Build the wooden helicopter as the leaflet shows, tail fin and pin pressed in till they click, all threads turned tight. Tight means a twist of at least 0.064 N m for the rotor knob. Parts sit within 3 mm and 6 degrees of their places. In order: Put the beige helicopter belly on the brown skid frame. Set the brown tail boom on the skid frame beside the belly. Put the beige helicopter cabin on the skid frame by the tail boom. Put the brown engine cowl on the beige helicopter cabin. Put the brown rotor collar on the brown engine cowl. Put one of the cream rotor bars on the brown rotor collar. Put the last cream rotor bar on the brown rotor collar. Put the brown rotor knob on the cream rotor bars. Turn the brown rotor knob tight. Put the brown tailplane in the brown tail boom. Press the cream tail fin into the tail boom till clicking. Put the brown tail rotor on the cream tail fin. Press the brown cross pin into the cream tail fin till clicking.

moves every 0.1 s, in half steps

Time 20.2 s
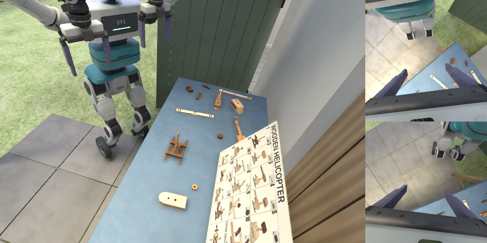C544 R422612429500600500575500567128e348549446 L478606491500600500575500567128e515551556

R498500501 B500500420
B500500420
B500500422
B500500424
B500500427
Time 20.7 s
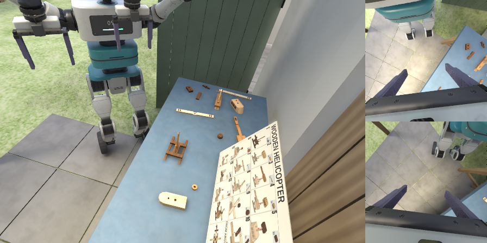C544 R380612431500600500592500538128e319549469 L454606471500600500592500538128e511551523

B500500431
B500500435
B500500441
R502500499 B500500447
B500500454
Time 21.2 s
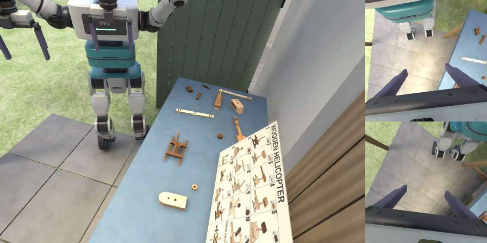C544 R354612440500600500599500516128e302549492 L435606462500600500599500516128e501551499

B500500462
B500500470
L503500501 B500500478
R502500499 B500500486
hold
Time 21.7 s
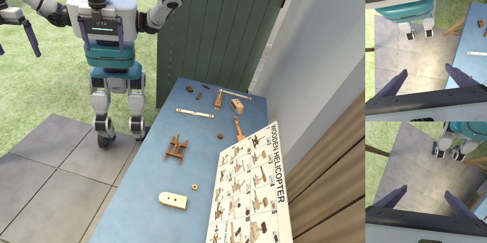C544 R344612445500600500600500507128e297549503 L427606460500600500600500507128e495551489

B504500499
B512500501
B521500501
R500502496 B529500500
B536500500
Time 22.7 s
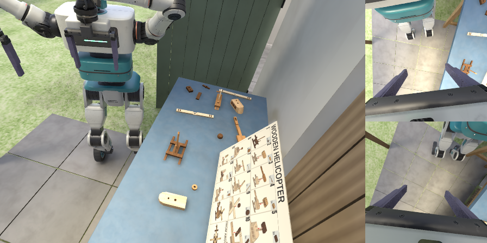C544 R348612405500600500600500507128e300549466 L430606420500600500600500507128e498551452

B566500500
B568500500
B569500501
B569500501
B567500501
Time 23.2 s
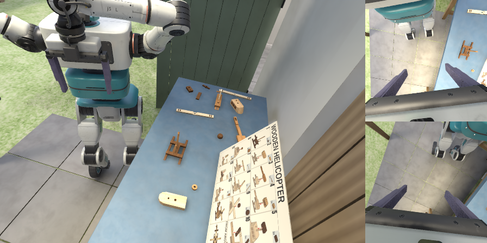C544 R351612367500600500600500508128e303548428 L433606382500600500600500508128e501551415

B564500501
B561500501
B557500500
B552500500
B546500500
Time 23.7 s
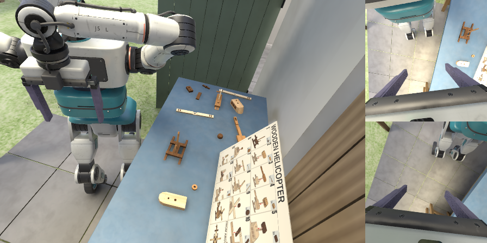C544 R353612334500600500600500508128e305548395 L436606350500600500600500508128e504551382

B540500501
B533500501
B525500500
B516500500
B507500500
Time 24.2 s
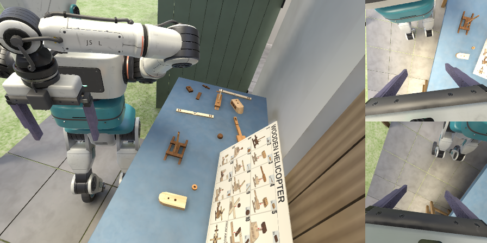C544 R355612320500600500600500508128e307548378 L437606335500600500600500508128e505551365

B502500503
B500500510
B500500521
R501500497 L502500499 B500500531
B500500541
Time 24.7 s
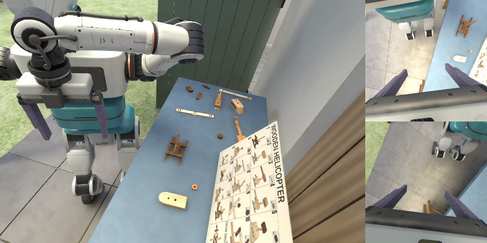C544 R363612316500600500599500515128e310548371 L444606337500600500599500515128e509551370

R502500499 L503500501 B500500549
B500500557
R502500499 L502500499 B500500564
B500500569
B500500573
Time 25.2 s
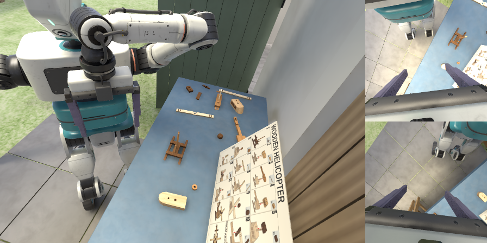C544 R391612306500600500592500539128e325548349 L465606347500600500592500539128e519551393

B500500576
B500500578
B500500578
R501500502 B500500576
B500500573
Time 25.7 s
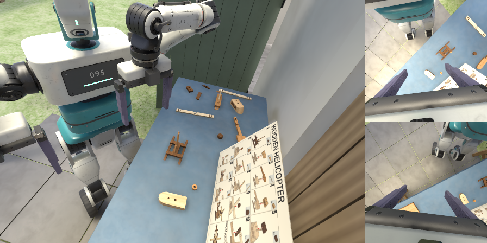C544 R424612304499600500579500562128e352548325 L484606363500600500578500562128e525551425

R500500500 B500500569
B500500564
B500500558
B500500550
B500500542
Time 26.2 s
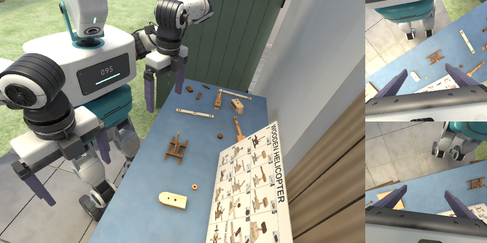C544 R455612310499600500560500580128e378548313 L498606382500600499560501580128e522551451

R497500499 B500500532
B500500522
L499500498 B500500512
R497500499
L499500498
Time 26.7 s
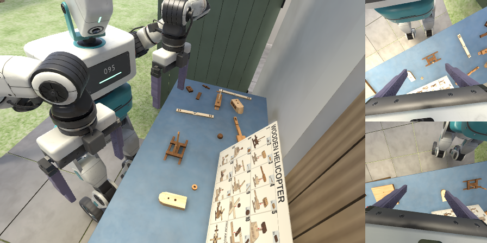C544 R461612312500600500556500583128e386548311 L500606387500600500556500583128e519551459

hold
hold
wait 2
R499500496500504500500
R495498491501508497500
R490496485500514496500
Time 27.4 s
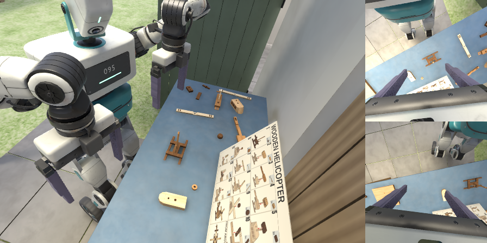C544 R460612312501600500558499581128e385549310 L500606387500600500556500583128e519551458

R485494478500522496500
R481494473502528495500
R477494468504532492500
R472496464505538492500e455516500
R466496461507544491500e449518500
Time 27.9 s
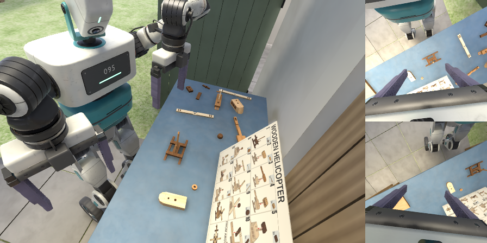C544 R455610304507600502578493562128e375552310 L500606387500600500556500583128e519551459

R466498461508548488500e447528496
R466504461512550487500e445536495
R465512462515554488500e447542496
R466516466519556489500e449552493
R471522473524558489500e452560492
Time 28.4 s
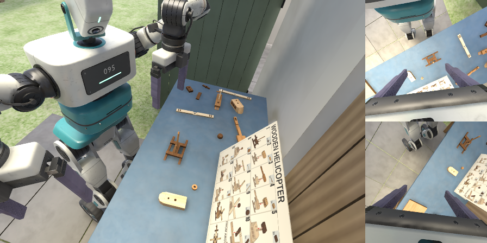C544 R445612293522597509596477514128e360564308 L500606387500600500556500583128e519551459

R476530477528558490500e457564493
R486536484533556490500
R495540493535554491500
R510544503538552494500
R525546514544548497500
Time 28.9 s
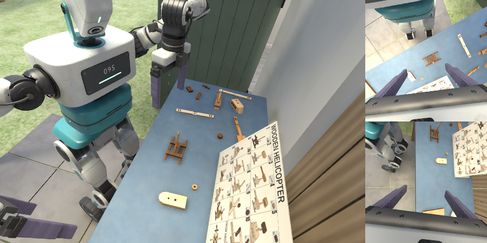C544 R443622290539589523585474455128e352586305 L500606387500600500556500583128e519551459

R538544527544542499500e514582480
R550538537545536500500e527582479 Le501500502
R560530546544530503500e541576478
R570518555543522506500e556568477
R572512561540514509500e564556478
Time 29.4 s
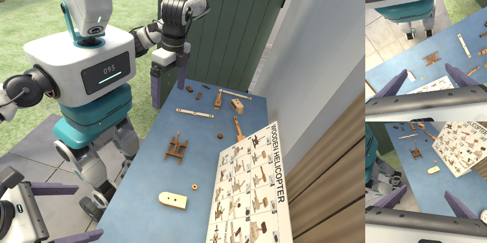C544 R458632301548576544566502425128e361608299 L500605387500600500556500583128e519551459

R572506561536510512500e571536478
R570504562532508516500e578526480
R570504562527504520500e581518483
R568508558522504524500e584500484
R565512555516504526500e581488487
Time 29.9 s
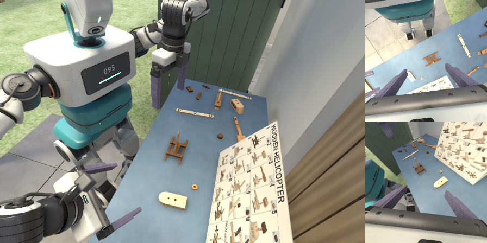C544 R477634318538568562557535426128e383614294 L500606387500600500556500583128e519551458

R562516552510504528500e578482492
R556518547503506531500e580474496
R550520543497508531500e577462499
R546518536492508531500e570458504
R540516528487510528500e567450507
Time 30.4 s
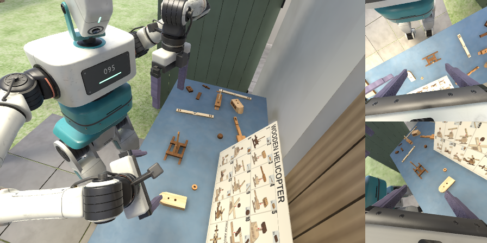C544 R492638331521576562539551424128e406606293 L500606387500600500556500583128e519551458

R535516519483512528500e562448511
R531514508480514527500e557444515 Le501496502
R527512498477516524500e549444518
R524506491475518520500e542440521
R520502484475518518500e536440523
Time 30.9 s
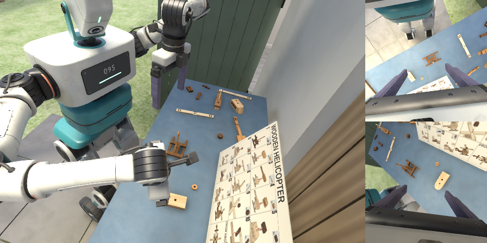C544 R501642333507590543516542410128e421590298 L500606387500600500556500583128e519551459

R517498477472518517500e531444525
R515494471473520512500e526446524
R513490467474520510500e522448526
R511488466476518509500e521452527
R509486467477516506500e515458524
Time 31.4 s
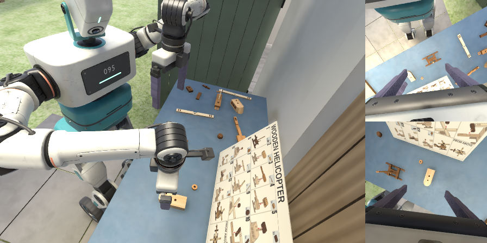C544 R505640325501598519494519402128e429575305 L500606387500600500556500583128e519550459

R507484467478516504500e510462522
R506484470482514503500e507468519
R505486475485512501500e506474517
R504488482489508500500e505480513
R501490487492506501500
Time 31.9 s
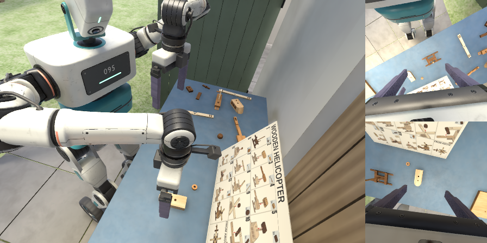C544 R506636317500600503482503402128e431567310 L500606387500600500556500583128e519551459

R501494491494504500500
hold
hold
R506512517 L514480503
R513526534500500500473 L535462508
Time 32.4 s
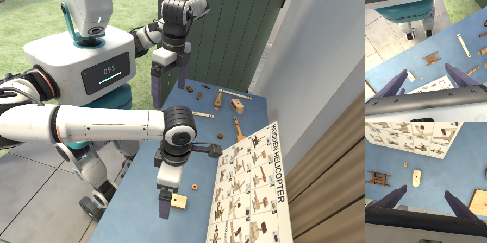C544 R507636317500600500480500402128e432566311 L501604387500600500556500583128e519550459

R516552543 L566464516
R517576545500500500460 L591476522
R515592539501500502460 L603488524
R512596532500500500460 L605496523e515516518
R508592523499500498478 L605504523e514516514
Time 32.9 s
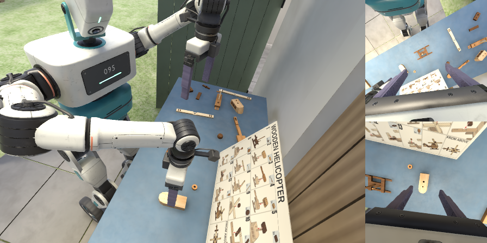C544 R511657328499600500480499402088e439574312 L525598392499600500556501583128e523554464

R505582513 L603510524e515520512
R502560506502500499500 L601520524e515522507
R501534502 L593526521e514522503
R500514500 L568528515
L540526509
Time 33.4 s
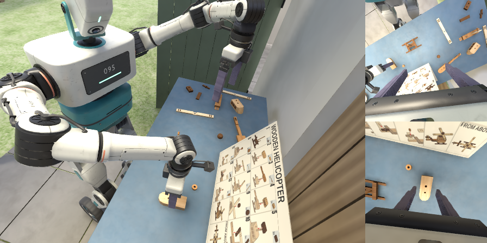C544 R512671330500600500480500402066e442581312 L551603398499600500556501583128e527560465

R500500500 L518516504
hold
hold
hold
hold
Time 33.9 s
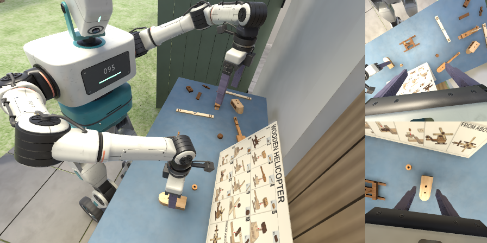C544 R512671330500600500480500402066e442581312 L553605399500600500556500583128e528561466

hold
hold
R502518499
R503538501
R501546502
R503542501
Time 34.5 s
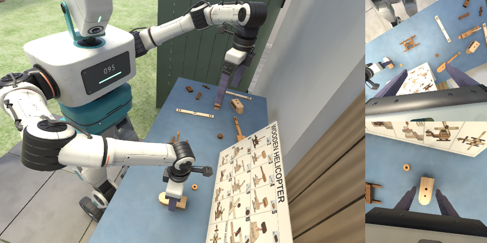C544 R512679330500600500480500402066e444584312 L553605399500600500556500583128e528561466

R503532501
R500524500
R500512500
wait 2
R500500500500500500460
R500500500500500500460
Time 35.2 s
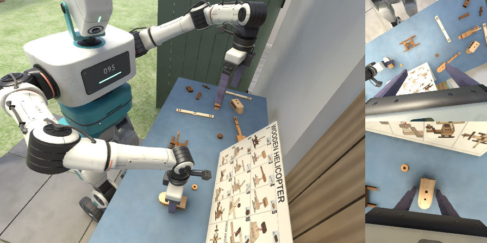C544 R512683330500600500480500402066e445587313 L553605399500600500556500583128e528561466

R500500500500500500460
hold
R500500500500500500460
R500500500500500500460
R500500500500500500490
R500500500500500500490
R500500500500500500490
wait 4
R498480501500494500500e499482503
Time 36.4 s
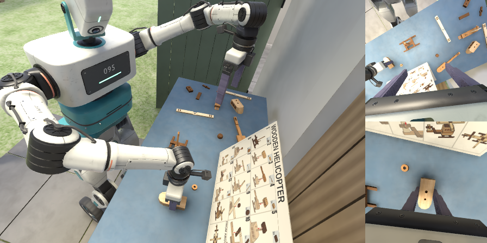C544 R512683330500600500480500402043e445587313 L553605399500600500556500583128e528561466

R497456503500486500500
R494438513500470500500
R489430523500454500500
R485434535500448500500
R481442546501446502500
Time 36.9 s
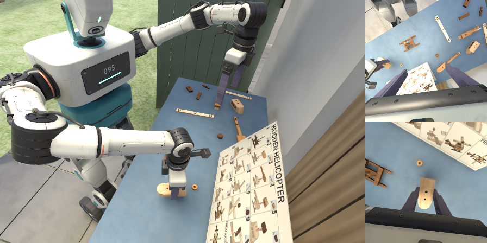C544 R510667335501600500513500401043e441578312 L553605399500600500556500583128e527561466

R475454554499448503500 L500502500
R473464559500452500500
R476482551500468500500
R483498536501484502500
R492504520
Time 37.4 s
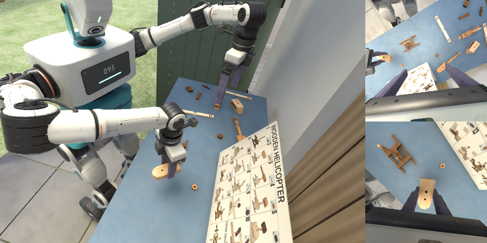C544 R504660349500600499547499412043e440573313 L553606399500600500556500583128e528561466

hold
hold
hold
R500500500 B500500496
B500500485
B500500469
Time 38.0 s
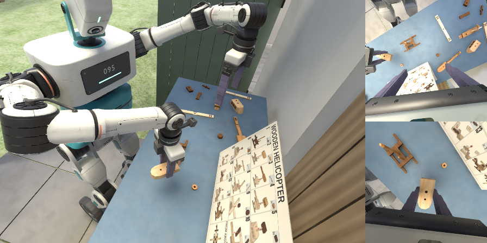C544 R503660349500600500547500411043e438574313 L553606398500600500556500583128e528561464

R499500496 L499498496 B500500454
B500500443
R497500499 L499500496 B500500436
B500500433
B500500434
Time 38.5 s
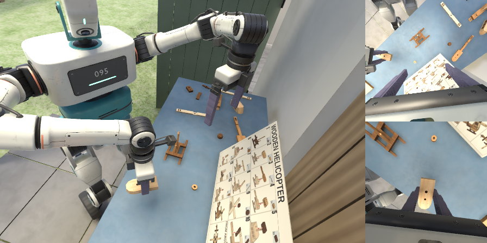C544 R482660331500600500525500403043e413574311 L542605366500600500574500568128e534561438

B500500440
B500500450
L501500502 B500500464
L501500504 B500500479
R503500501 B499500496
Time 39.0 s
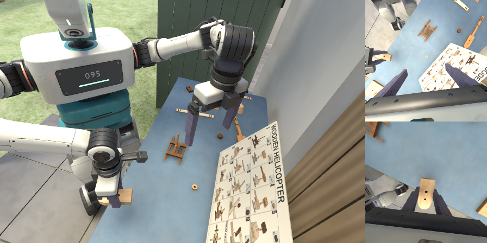C544 R466660321500600500509500400043e393574313 L531606346500600500584500554128e534561418

L503500503 B494500513
B487500530
R501498504 B479499544
L500498504 B473499555
R501498502 L500498504 B470498563
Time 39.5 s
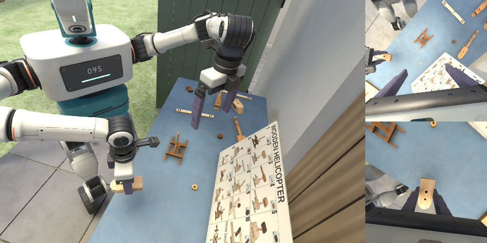C544 R474660335499600500521500402043e403574318 L535606369500600500577500564128e529561440

R501498502499498498500 B469498567
B470498565
B473498558
B478499548
B484500535
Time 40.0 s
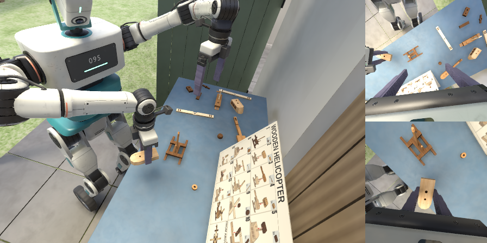C544 R483660363500600500544500410043e418573330 L535605410500600499560500580128e513561478

L501502497 B491500519
L500502496 B502500505
R499502496 B518500499
B533500499
R505504496501502502500 B543500500
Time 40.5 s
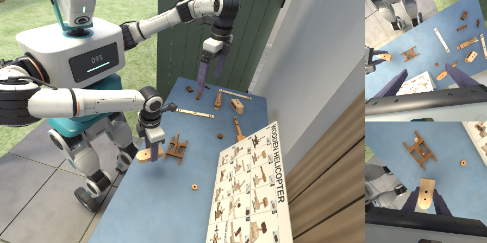C544 R487660365501600500547499412043e426573328 L538605413501600499557500582128e516561479

L504502499 B545500500
B538500500
R498498501 B524500500
hold
hold
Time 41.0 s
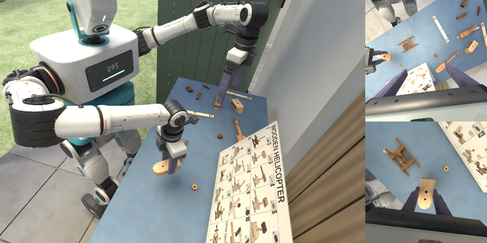C544 R504660353500600500546500411043e440574318 L555606401500600500557500582128e530561469

hold
hold
hold
hold
hold
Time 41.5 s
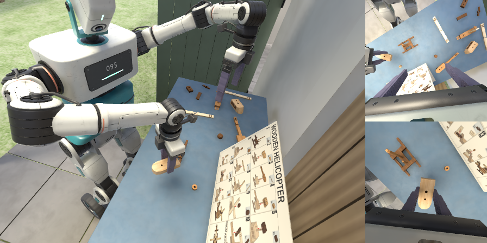C544 R503660354500600500546500411043e439574318 L554605402500600500557500582128e529561470

R502480506500492500500
R504460516500480500500
R509450537500466500500
R515450556500456500500
R519460570498450501500
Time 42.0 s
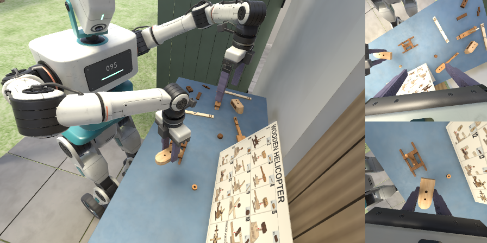C544 R505650361500600500566500425043e442570322 L554605402500600500557500582128e529561469

R520474576500446500500
R521486580500446500500
R522492582500448500500
R522502582502456499500
R521514573502464499500
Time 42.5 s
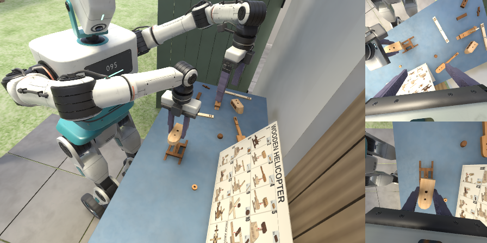C544 R511646383500600500594500465043e454571336 L554605402500600500557500582128e529561469

R513522546499480498500
R505524519e509504514
R501516504502500499500e501500502
Re499500498
hold
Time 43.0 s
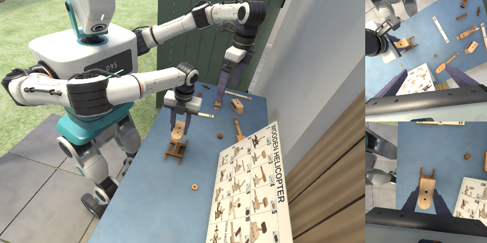C544 R513651390500600500596500474043e457573340 L554605402500600500557500582128e529561469

hold
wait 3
R498500501
R496502501
R498506501
R500508500
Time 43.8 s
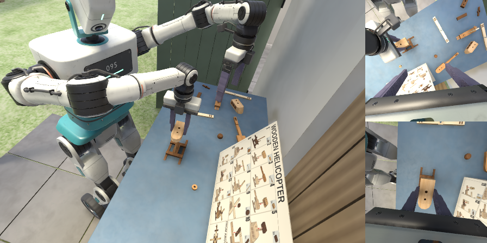C544 R513651390501600500596499473043e457573340 L554605402500600500557500582128e529561470

R500510500
R500510500
R502510499
R502510499
R500508500
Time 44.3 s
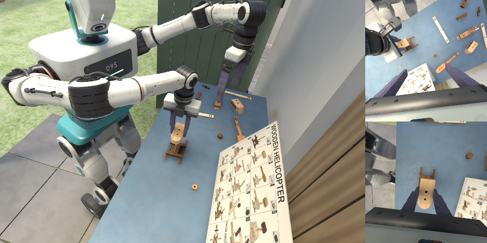C544 R513654390500600500596500473043e458575340 L554605402500600500557500582128e529561470

R498504501
R497502503
hold
hold
R502500499
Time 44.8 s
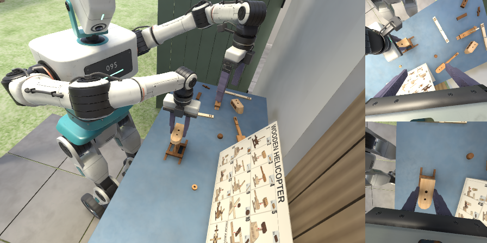C544 R512655390501600500596500473043e458575340 L554605402500600500557500582128e529561470

R501502497
R501502497
hold
R500502500
hold
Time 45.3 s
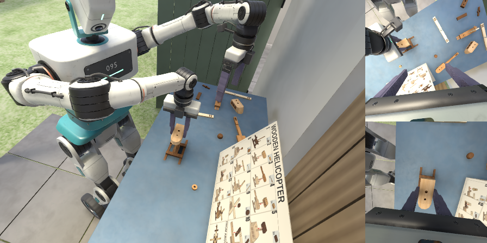C544 R513655390500600500596500473043e458575340 L554605402500600500557500582128e529561469

hold
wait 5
R500518500
R500536500
R500546500
R500548500
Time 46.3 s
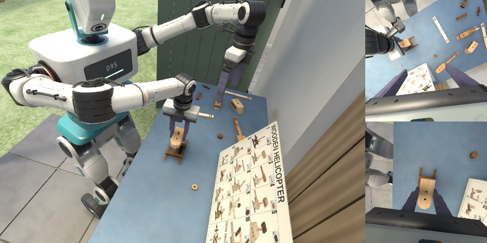C544 R513662390500600500596500473043e459578339 L554605402500600500557500582128e529561470

R498538501
R500522500
hold
R500502500501500502500
hold
